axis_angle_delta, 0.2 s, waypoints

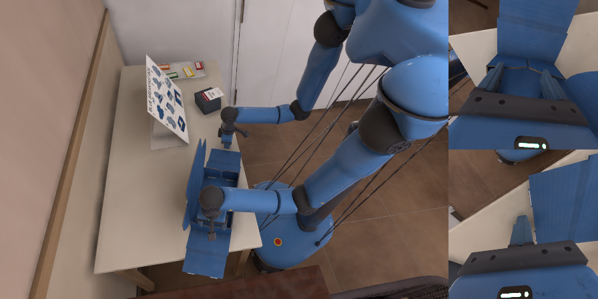R 397 -185 12, 0 -1 -100, 18 98 -1, 0. L 467 241 85, -1 1 -100, 98 -18 -1, 77. Base. Camera 454 565 1002, -3 -59 -80, -100 2 3

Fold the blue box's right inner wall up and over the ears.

right position: 0.5 1.7 -0.6; rotation: 0.63 0.12 0.77 0.9
left position: 0.1 0.1 -1.2; rotation: -0.76 0.60 -0.26 0.5; gripper: 7.7
base: 0.0 0.0 0.0
